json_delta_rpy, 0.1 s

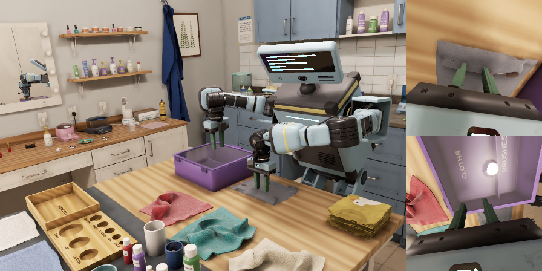R 497 -215 180, -1 -1 -100, -100 0 1, 37. L 471 14 37, 0 0 -100, 0 -100 0, 35. Base. Camera 1397 818 619, -60 -75 -27, -77 64 -7

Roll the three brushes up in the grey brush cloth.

{"left": {"position": {"x": 0.4, "y": 0.0, "z": -1.6}}}
